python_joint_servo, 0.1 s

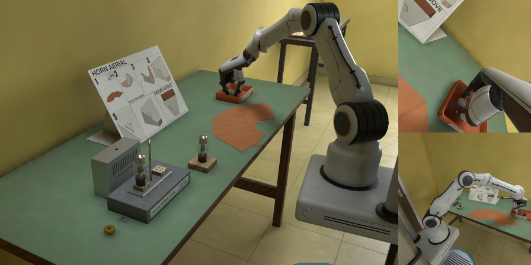R joints 50 42 75 25 38 -81, 606 -544 34, -2 -18 -98, 99 -12 0, 11, tips 22 43 176, 22 85 178, 9 64 89, -15 62 79, -31 59 72. Torso joints 462. Camera 99 1145 667, 33 -84 -43, -93 -37 2
arm.servo_j([0.879, 0.738, 1.309, 0.434, 0.664, -1.417])
arm.gripper.move(0.011)
arm.move_thumb(0.022, 0.043, 0.176)
arm.move_index(0.022, 0.085, 0.178)
arm.move_middle(0.009, 0.064, 0.089)
arm.move_ring(-0.015, 0.062, 0.079)
arm.move_little(-0.031, 0.059, 0.072)
torso.move(0.462)

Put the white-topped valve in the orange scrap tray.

arm.servo_j([0.879, 0.736, 1.308, 0.432, 0.667, -1.415])
arm.move_thumb(0.022, 0.042, 0.176)
arm.move_index(0.022, 0.086, 0.178)
